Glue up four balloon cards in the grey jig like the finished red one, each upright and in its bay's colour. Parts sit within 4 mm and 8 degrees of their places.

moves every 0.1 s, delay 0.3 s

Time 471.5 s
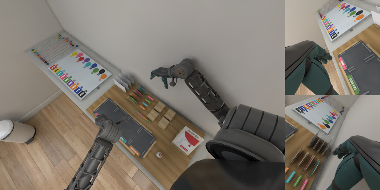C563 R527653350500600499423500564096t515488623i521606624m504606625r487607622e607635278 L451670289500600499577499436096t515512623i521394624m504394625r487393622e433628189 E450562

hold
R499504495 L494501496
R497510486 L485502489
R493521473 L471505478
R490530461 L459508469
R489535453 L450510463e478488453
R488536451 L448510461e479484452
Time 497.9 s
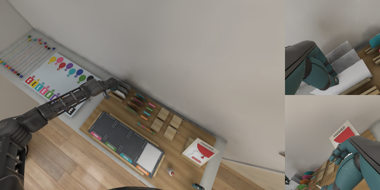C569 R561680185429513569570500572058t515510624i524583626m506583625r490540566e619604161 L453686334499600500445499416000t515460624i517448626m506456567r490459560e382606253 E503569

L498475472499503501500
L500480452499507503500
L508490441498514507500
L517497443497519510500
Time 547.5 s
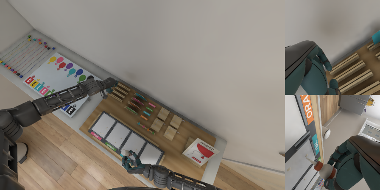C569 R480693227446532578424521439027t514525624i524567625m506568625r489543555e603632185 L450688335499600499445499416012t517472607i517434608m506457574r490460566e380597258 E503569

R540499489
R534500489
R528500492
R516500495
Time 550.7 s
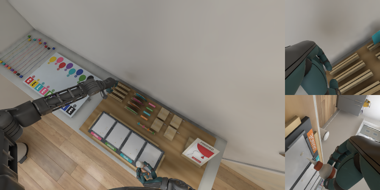C569 R500694212447533578422518440027t515525624i524567625m506568625r489543555e612618168 L450688335499600499445499416012t517472607i517434608m506457574r490460566e380597258 E503569

R551491469e522456482 L536509452500499500500
R559493464e521451483 L542512445
R560494463e520454491 L543513444501499499500
R559495463e522460505 L541513445
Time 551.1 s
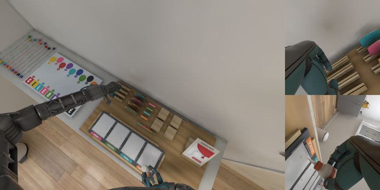C569 R510690206447533578422518440027t515525624i524567625m506568625r489543555e617610165 L457689325499600499445499416012t517472607i517434608m506457574r490460566e379599255 E503569

R559494464501500500500e525467520 L541514445
R557495467e523473526 L542513445500499500500
R552496470e518483527 L541515446
R540497475e512489521 L537519449500499500500
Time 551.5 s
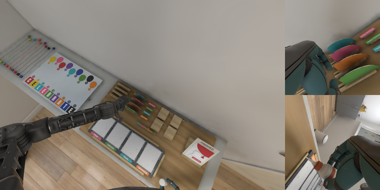C569 R534688190447533578422518440027t515525624i524567625m506568625r489543555e626592162 L474694302500600500447500415012t517472607i517434608m506457574r490460566e382609249 E503569

R528498483e507496515 L533523456
R514499492e503498507 L522524470
Re501500503 L511522485
L502514495
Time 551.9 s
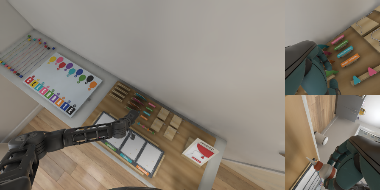C569 R553686179447533578422518440027t515525624i524567625m506568625r489543555e634583172 L490701280500600500448500415012t517472607i517434608m506457574r490460566e390622243 E503569

hold
hold
hold
L500506505
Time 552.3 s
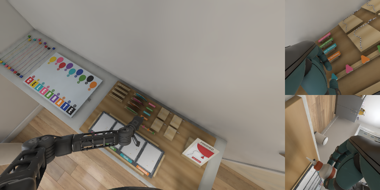C569 R556686178447533578422518440027t515525624i524567625m506568625r489543555e635583175 L494708274500600500448500415012t517472607i517434608m506457574r490460566e396628240 E503569

L501512509
L501513507
L501509502
hold
L500501500501501500500
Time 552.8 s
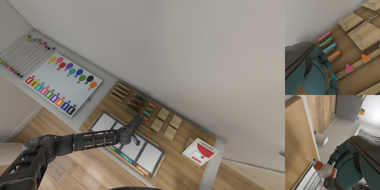C569 R556686178447533578422518440027t515525624i524567625m506568625r489543555e635583175 L494710276500600500448500415012t517472607i517434608m506457574r490460566e397629240 E503569

L500500501
hold
Lt500495500i500505500
hold
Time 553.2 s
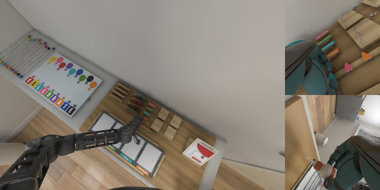C569 R556686178447533578422518440027t515525624i524567625m506568625r489543555e635583175 L494713276500600500447500415012t517472607i517434608m506457574r490460566e398629240 E503569

Li501505500
Lt500501500i500501500
Lt500501499i500502499m500500498r500500498
Li500502498m500500497r500500497
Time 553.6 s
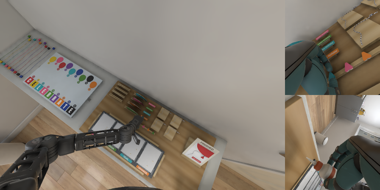C569 R556686178447533578422518440027t515525624i524567625m506568625r489543555e635583175 L494713277500600501447501415007t517469607i518438608m506457574r490460566e398629240 E503569

Lt501498499i501503499m500500497r500500497
L500499498m500500497r500500497
L499495492m500500497r500499498
L498491482t500498499r500499498
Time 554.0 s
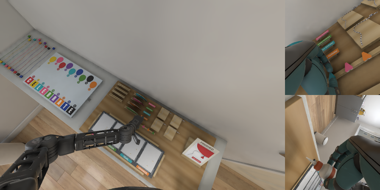C569 R556686178447533578422518440027t515525624i524567625m506568625r489543555e635583175 L494713277500600501447501415007t517470606i518439608m506457573r490460564e398629240 E503569

L497491465e489499486
L497493450500501499500e488501480
L496496442e488502475
L495497441500501500500e490503473
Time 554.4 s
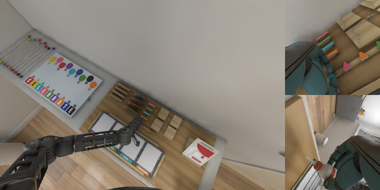C569 R556686178447533578422518440027t515525624i524567625m506568625r489543555e635583175 L494711273500600501447501415006t518469606i518439608m506457569r490459561e396629238 E503569

L496497444e493502474
L496498449500501500500
L497500461
L497502474
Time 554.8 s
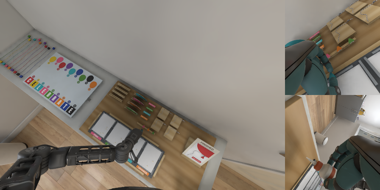C569 R556686178447533578422518440027t515525624i524567625m506568625r489543555e635583175 L492708252501600501446501416006t518469606i518439608m506457569r490459561e392629229 E503569

L499502487
hold
hold
hold
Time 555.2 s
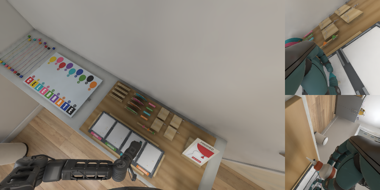C569 R556686178447533578422518440027t515525624i524567625m506568625r489543555e635583175 L491708235501600501445501416006t518469606i518439608m506457569r490459561e390630221 E503569

L500506501499502500500
L500511501500503500500
L500511501
L500507500500501500500
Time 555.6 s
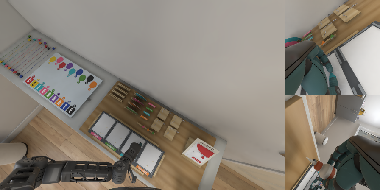C569 R556686178447533578422518440027t515525624i524567625m506568625r489543555e635583175 L490709234501600501445501417006t518469606i518439608m506457569r490459561e390630220 E503569

hold
L499502501
hold
hold
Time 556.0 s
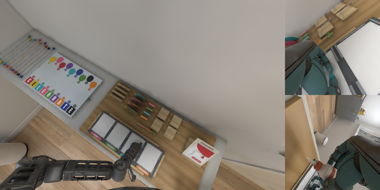C569 R556686178447533578422518440027t515525624i524567625m506568625r489543555e635583175 L491712234501600501443501418006t518469606i518439608m506457569r490459561e390631220 E503569

L500500500
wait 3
Lt499500500i500502499
Lt499500500i500501500
Lt500502500i500498500
Lt500504501i500496500
Lt501503500
Lt500501500
Lt500501500
hold
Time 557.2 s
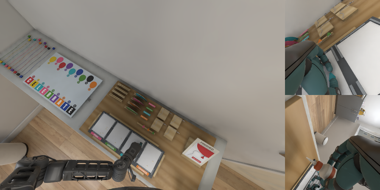C569 R556686178447533578422518440027t515525624i524567625m506568625r489543555e635583175 L491712234501600501443501418010t518471607i518436608m506457569r490459561e391631221 E503569

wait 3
L500498500
L501497504i499499500
L504496513m500500502r500500502
L509496528500498500500m500500503r500501503
L516495546500497500500t499499500m500500504r500501504
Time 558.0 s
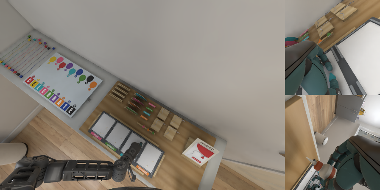C569 R556686178447533578422518440027t515525624i524567625m506568625r489543555e635583175 L491712234501600501443501418012t518472607i518435608m506457569r490459561e390631220 E503569

L520495558500497500500m500500503e519505529
L521494561500497500500r500500502e521503533
L518495554m500500501
L514497539499498500500
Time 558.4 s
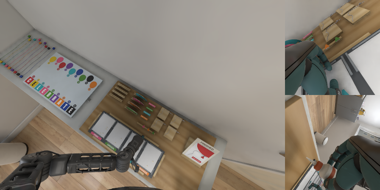C569 R556686178447533578422518440027t515525624i524567625m506568625r489543555e635583175 L495710247501600501445501417012t518472607i517434608m506457572r490460564e393632225 E503569

L508499525
L504499511500499500500
L501500503
hold
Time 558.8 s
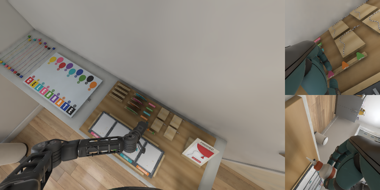C569 R556686178447533578422518440027t515525624i524567625m506568625r489543555e635583174 L502709267500600500448500415011t517471607i517434608m506457574r490460566e401633236 E503569

hold
L500506504
L500511507
L500511507
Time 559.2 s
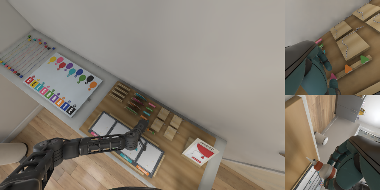C569 R556686178447533578422518440027t515525624i524567625m506568625r489543555e635583174 L503709269500600500448500415011t517471607i517434608m506457574r490460566e402633237 E503569

L500508503
hold
hold
hold
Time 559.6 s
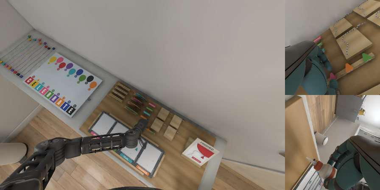C569 R556686178447533578422518440027t515525624i524567625m506568625r489543555e635583174 L503712271500600500448500415011t517471607i517434608m506457574r490460566e404634237 E503569

Lt500495500i500505500
L500501500500501500500
Li501505500
Lt500502499i500501499
L500500500t500501499i500502499m500499499r500500499
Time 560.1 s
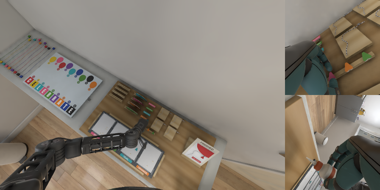C569 R556686178447533578422518440027t515525624i524567625m506568625r489543555e635583174 L503713271500600500448500415007t517469607i518437608m506457574r490460566e404634237 E503569

Lm500500497r500500497
Lt501498499
Li501502499m500500497r500500497
Lr500499498
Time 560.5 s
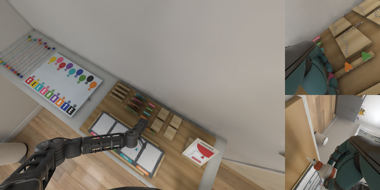C569 R556686178447533578422518440027t515525624i524567625m506568625r489543555e635583174 L503713271500600500447500415007t517469606i518438608m506457573r490460565e404634237 E503569

Lm500499498
Li500503499
Lt499499500r500500499
hold
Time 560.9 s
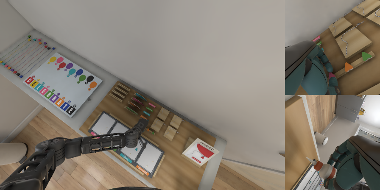C569 R556686178447533578422518440027t515525624i524567625m506568625r489543555e635583174 L503713271500600500447500415006t518468606i519439608m506456569r490459561e404634237 E503569

hold
L490495499
L477491499500501500500e478488500
L456491498500502500500e461478497
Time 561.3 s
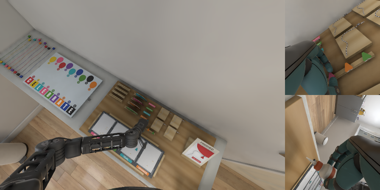C569 R556686178447533578422518440027t515525624i524567625m506568625r489543555e635583174 L503713271500600500447500415006t518468606i518439608m506456568r490459560e404634237 E503569

L440494498500502500500e450469492
L429496497500503500500e446463487
L428497497500503500500e450459485
L429498497500503500500e455457483
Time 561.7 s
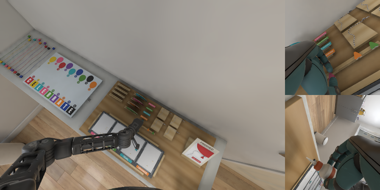C569 R556686178447533578422518440027t515525624i524567625m506568625r489543555e635583174 L491710271500600500446500416006t518468606i518439608m506456568r490459560e395629237 E503569

L431498496500503500500e462456482
L433499496500503500500e468458483
L439499497500502500500
L453501499500502500500
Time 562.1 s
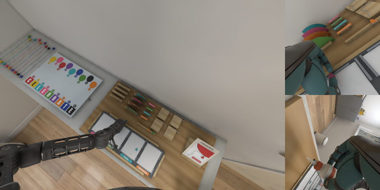C569 R556686178447533578422518440027t515525624i524567625m506568625r489543555e635583175 L462709270501600500442501418006t518468606i518439608m506456568r490459560e375613231 E503569

L469502499
L485502499
L495501499
hold
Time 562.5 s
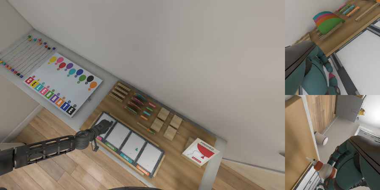C569 R555686178447533578422518440027t515525624i524567625m506568625r489543555e635583175 L439708269501600500440501420006t518468606i518439608m506456568r490459560e364598225 E503569

L500500501
L500501501
L500505501500501500500
L501510501500502500500
L501510501
